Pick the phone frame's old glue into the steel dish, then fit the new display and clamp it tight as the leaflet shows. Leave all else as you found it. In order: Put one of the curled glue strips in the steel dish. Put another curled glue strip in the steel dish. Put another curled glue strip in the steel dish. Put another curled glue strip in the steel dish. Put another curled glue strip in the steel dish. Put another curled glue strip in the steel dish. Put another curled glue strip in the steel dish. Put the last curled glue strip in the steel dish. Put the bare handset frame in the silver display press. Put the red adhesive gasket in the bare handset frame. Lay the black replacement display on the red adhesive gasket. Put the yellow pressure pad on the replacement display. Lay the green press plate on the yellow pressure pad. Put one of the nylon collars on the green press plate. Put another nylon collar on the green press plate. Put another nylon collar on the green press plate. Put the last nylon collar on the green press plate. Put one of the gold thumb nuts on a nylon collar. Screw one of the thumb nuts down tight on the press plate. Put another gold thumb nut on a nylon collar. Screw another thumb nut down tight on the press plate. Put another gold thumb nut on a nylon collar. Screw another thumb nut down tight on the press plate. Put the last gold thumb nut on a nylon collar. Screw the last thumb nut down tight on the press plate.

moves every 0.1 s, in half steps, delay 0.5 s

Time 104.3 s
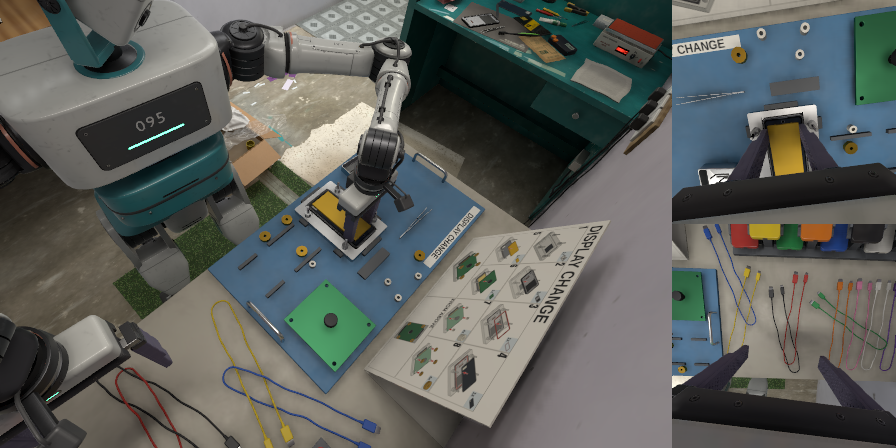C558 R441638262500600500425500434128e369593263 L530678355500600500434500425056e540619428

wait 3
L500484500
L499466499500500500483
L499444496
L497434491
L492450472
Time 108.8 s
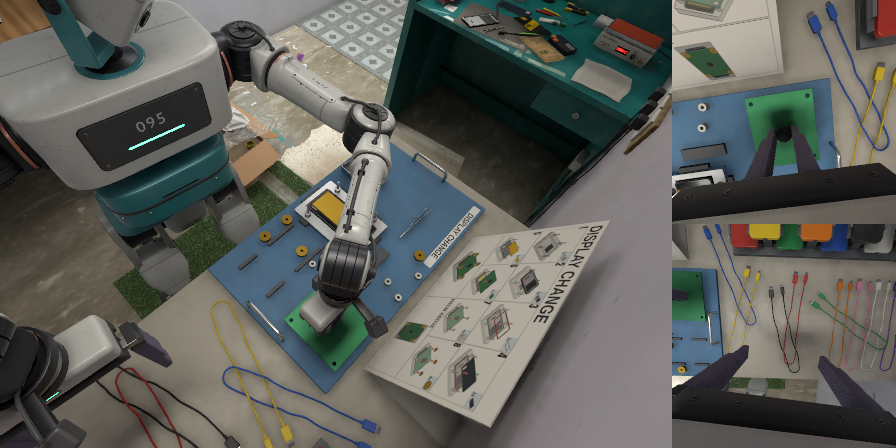C558 R441639262500600500425500434128e369593263 L516677300500600500433500426027e527619374

Re500500500 L507452591e529472578
L506458592e523464581
L506470592e517476581
L507484593e513494585
L507500593e507504585
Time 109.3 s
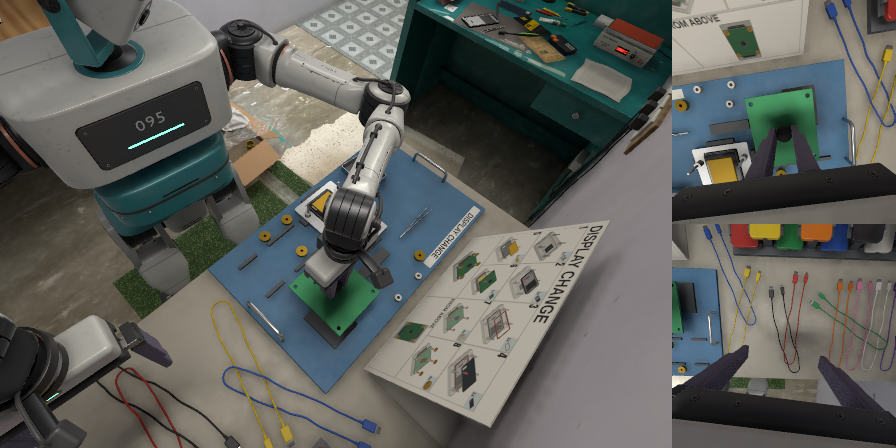C558 R441638262500600500425500434128e369593263 L517667317500600499433499426027e535615387

L506510592e503508592
L505518585e498510586
L506522575e493512579
L505520554e491506554
L502512534
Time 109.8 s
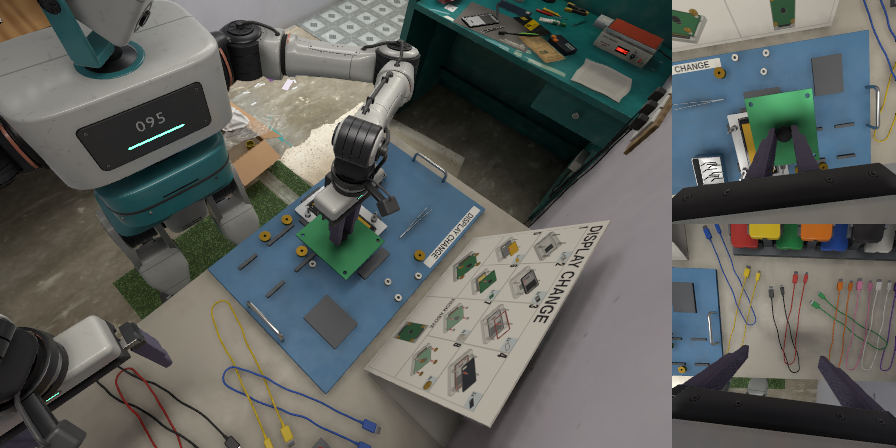C558 R441639262500600500425500434128e369593263 L519660342500600499433499426027e541610410

L501504516
hold
L500500500
hold
hold
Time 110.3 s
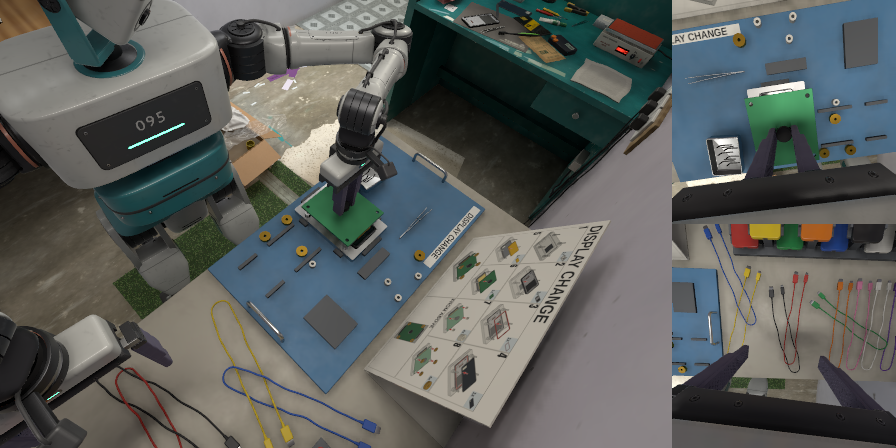C558 R441639262500600500425500434128e369593263 L520665362500600499433499426027e540612433

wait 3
L500502500
L499512499
L500522500
L500524500
L500522500
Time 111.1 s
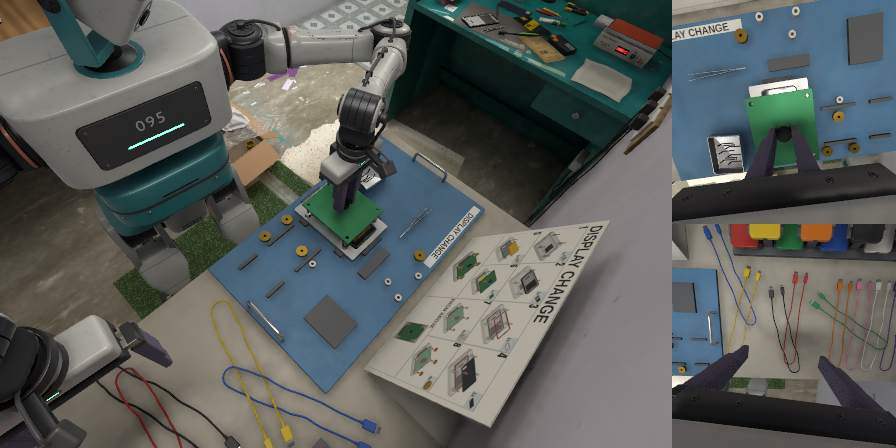C558 R441638262500600500425500434128e369593263 L520666363500600500433500426027e540613435

L499516501
L499514501
hold
L499506499
hold
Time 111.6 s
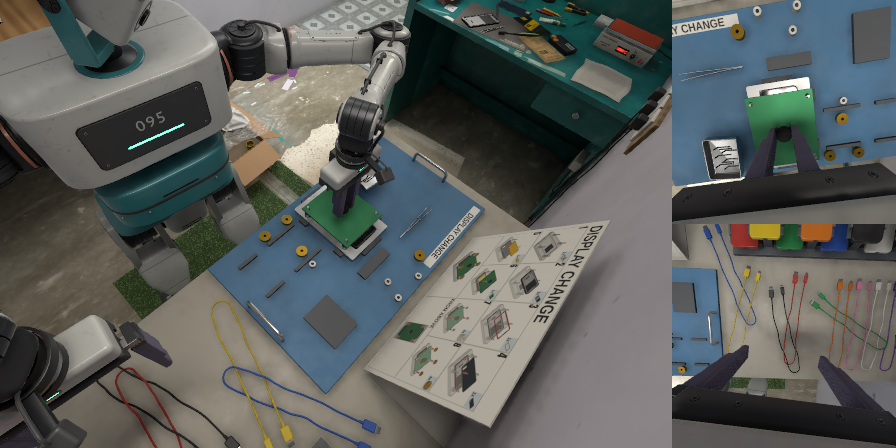C558 R441638262500600500425500434128e369593263 L521671363500600499433500426027e539614435

hold
L499498499
L500496500
L500496500
hold
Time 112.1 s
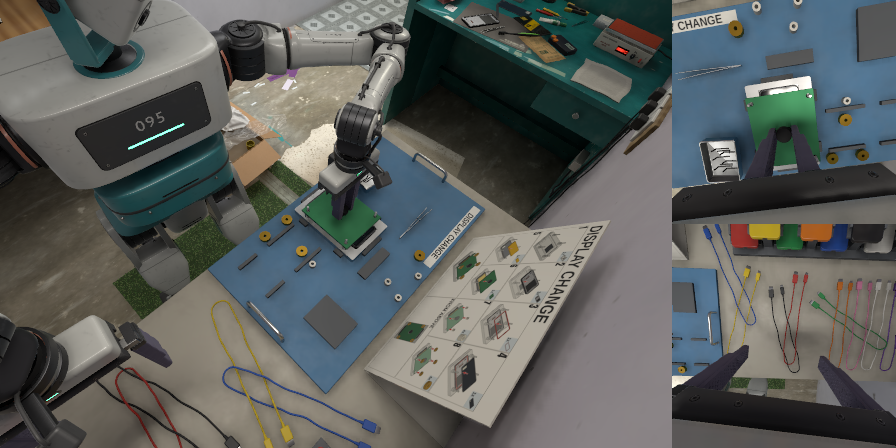C558 R441639262500600500425500434128e369593263 L520673363501600500433501426027e540615435

hold
L500498500501500499500
hold
L500500500
L501502501
hold
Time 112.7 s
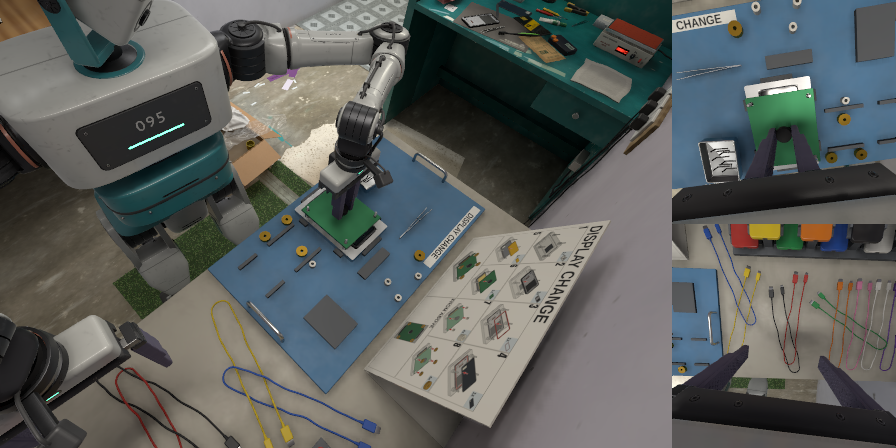C558 R441638262500600500425500434128e369593263 L520672363500600500433500426027e539615435

L499500501
hold
hold
L500500500
hold
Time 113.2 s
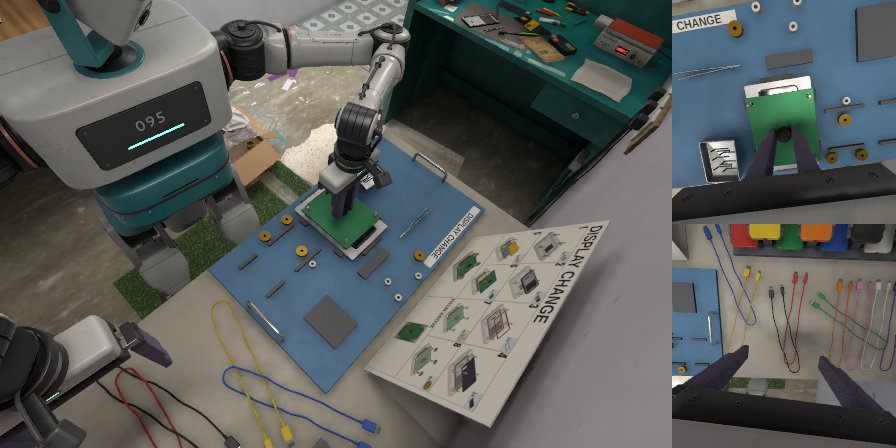C558 R441638262500600500425500434128e369593263 L520673363500600500433500426027e539615435

L500502500499500501510
hold
hold
hold
hold
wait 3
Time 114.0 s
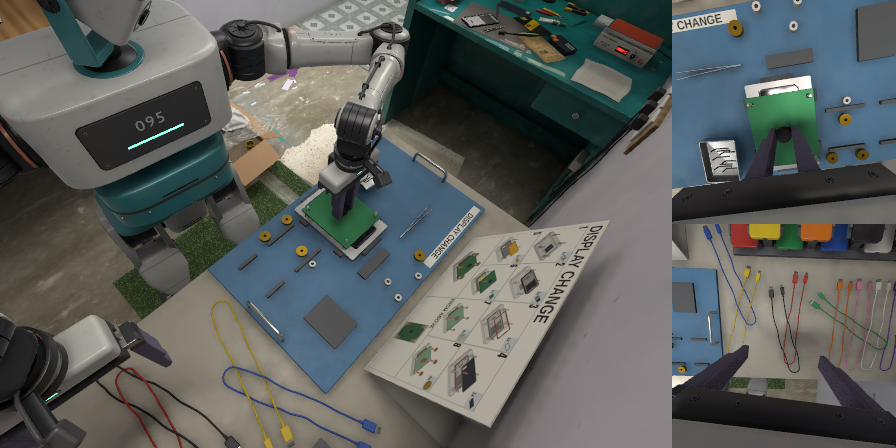C558 R441638262500600500425500434128e369593263 L520673363501600500433500426027e539615435

L500486500
L499472499
L499472496
L496480490501502499491
L488488470
